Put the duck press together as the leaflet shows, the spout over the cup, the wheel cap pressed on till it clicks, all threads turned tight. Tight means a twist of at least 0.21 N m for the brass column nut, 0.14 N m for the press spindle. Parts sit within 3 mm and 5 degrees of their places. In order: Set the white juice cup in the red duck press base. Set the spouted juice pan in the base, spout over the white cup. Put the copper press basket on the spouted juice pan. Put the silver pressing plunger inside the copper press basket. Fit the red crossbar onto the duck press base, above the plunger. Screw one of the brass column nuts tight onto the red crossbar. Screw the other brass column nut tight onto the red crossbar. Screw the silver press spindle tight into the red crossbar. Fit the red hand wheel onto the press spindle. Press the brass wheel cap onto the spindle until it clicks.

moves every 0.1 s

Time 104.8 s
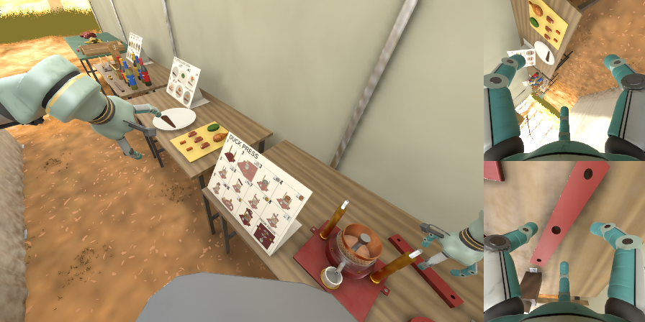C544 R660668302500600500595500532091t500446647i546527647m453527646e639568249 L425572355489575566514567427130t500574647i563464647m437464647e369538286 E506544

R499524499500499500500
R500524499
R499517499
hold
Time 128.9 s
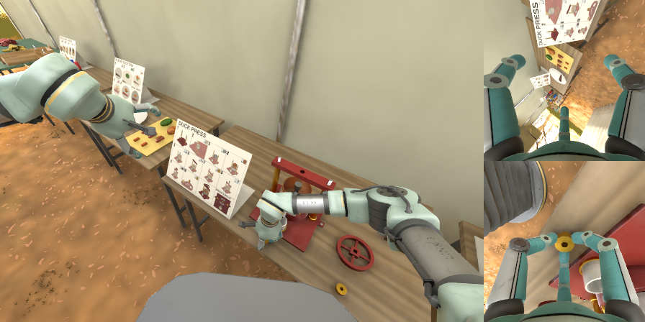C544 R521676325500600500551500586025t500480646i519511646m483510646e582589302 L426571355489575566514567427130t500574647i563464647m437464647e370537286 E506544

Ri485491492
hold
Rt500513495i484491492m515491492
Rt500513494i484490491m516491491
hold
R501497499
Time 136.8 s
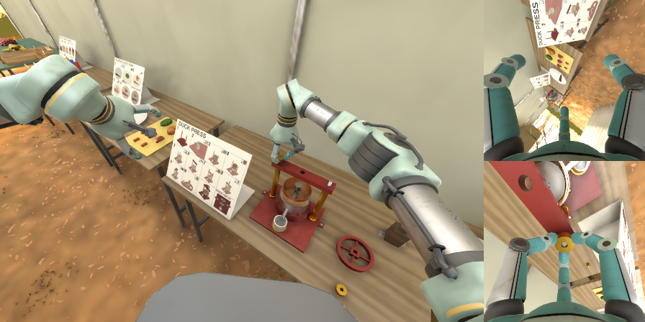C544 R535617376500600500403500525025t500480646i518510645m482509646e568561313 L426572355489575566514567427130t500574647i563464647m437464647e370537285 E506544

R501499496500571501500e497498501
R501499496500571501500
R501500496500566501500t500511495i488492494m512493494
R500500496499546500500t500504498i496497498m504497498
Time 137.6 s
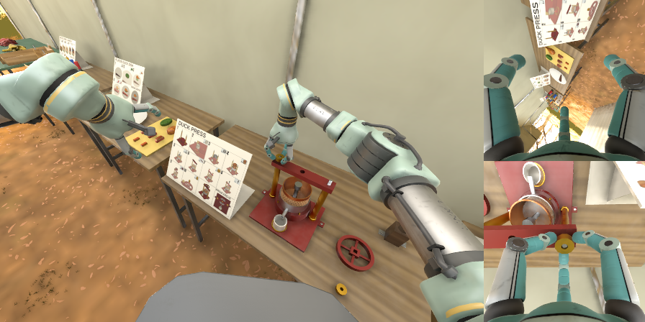C544 R535617376500600499462501593032t500476646i521512646m479511646e568562313 L426571355489575566514567427130t500574647i563464647m437464647e370537286 E506544

Rt500495501i504502501m496503500
Rt500496501i503502501m496504500
R501498498501496500500m497503500
R502498498501477501500i502501500
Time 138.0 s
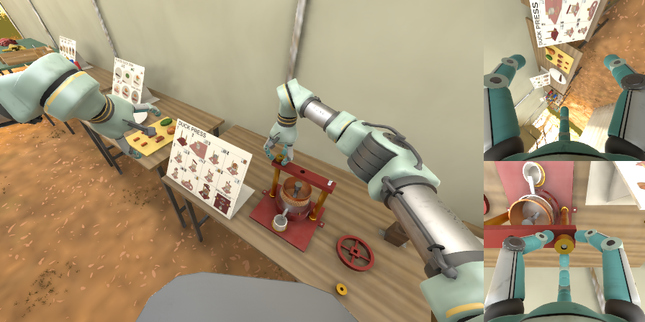C544 R534617376500600500460500592040t500472647i524514646m475515646e568562313 L426571355489575566514567427130t500574647i563464647m437464647e370537286 E506544

R502498498500455501500t500499500
R502498498500438500500
R501498498500431500500
R500499498500430500500
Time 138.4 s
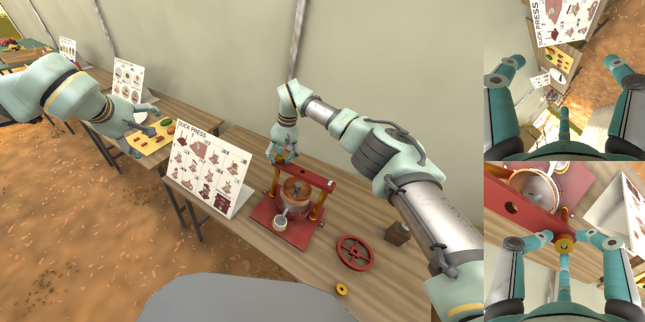C544 R535617376500600500410500544042t500471647i525514646m475515646e569559314 L426571355489575566514567427130t500574647i563464647m437464647e370537286 E506544

R501498498500430500500
R501498498500430500500
R501498498500430500500
R501498498500430500500
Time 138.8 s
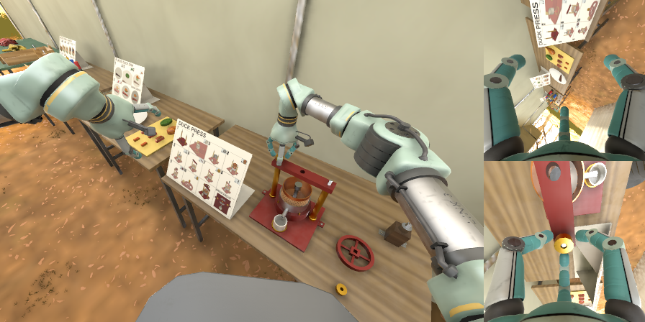C544 R535617376500600499407500464042t500471646i525514646m475515646e569556314 L426571355489575566514567427130t500574647i563464647m437464647e370537286 E506544

R501499498500430501500
R501499498500430501500
R501498498500430500500
R501498498500430500500
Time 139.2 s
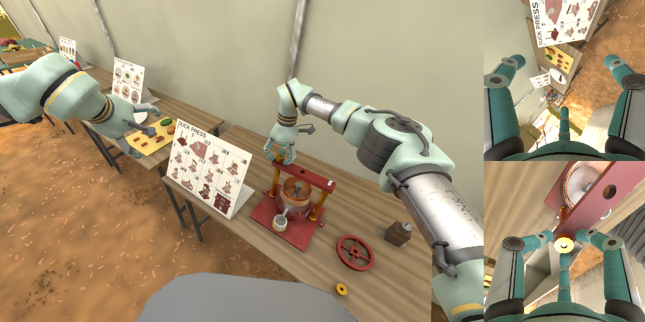C544 R535617376500600500464500407042t500471646i525514646m475515646e569553314 L426571355489575566514567427130t500574647i563464647m437464647e370537286 E506544

R501499497500430500500
R501499497500430500500
R501498498500430500500
R501498498500430500500e496499501
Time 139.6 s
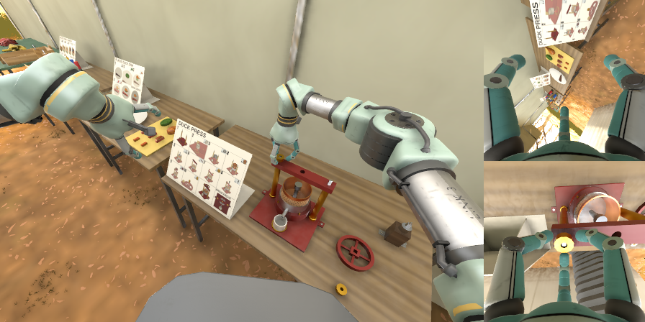C544 R535617376501600500544499410042t500471646i525514646m475515646e569551314 L426571355489575566514567427130t500574647i563464647m437464647e370537286 E506544

R501498498500430501500
R501499498500430501500
R501498498500430501500
R501498498500430500500
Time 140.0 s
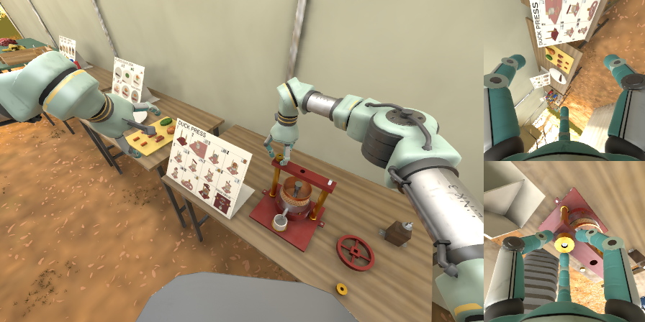C544 R535616376500600500596500472042t500471646i525514646m475515646e569549314 L426571355489575566514567427130t500574647i563464647m437464647e370537286 E506544

R501498497500430500500
R501499497500430500500
R501499498500434500500t500504500i497498500m503498500
R501499498500454500500t500511500i490495500m510494500
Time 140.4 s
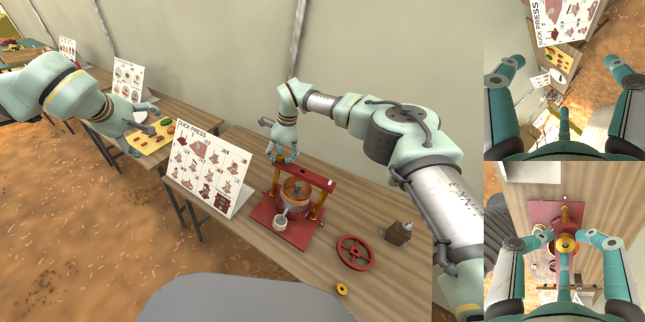C544 R535617376500600500587500550039t500473647i524514646m476514646e568548314 L426571355489575566514567427130t500574647i563464647m437464647e370537286 E506544

Rt500504499i495498499m505497499
Rt500502500i498499500m502499500
R501498498500504501500t500501500i498499500m502499500
R501498498500524501500t500508498i491494497m509495497
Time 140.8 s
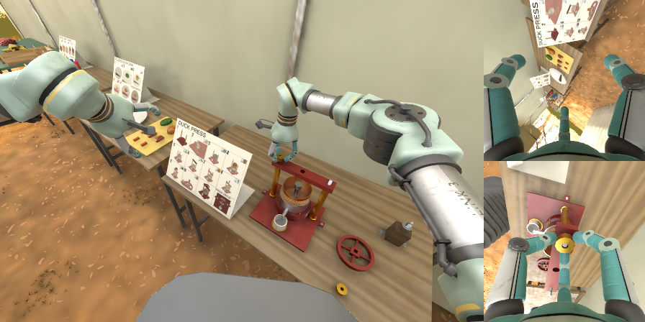C544 R534616376500600500582500557029t500478646i520512647m480511647e568547314 L426571355489575566514567427130t500574647i563464647m437464647e370537286 E506544

R502498498500546500500t500513495i484490492m516491492
R501499497500562500500t500512494i483491491m517490491
R501499497500568500500t500509496i486494494m512492494
R501498497501569500500m511491494e497509501 Le500501502
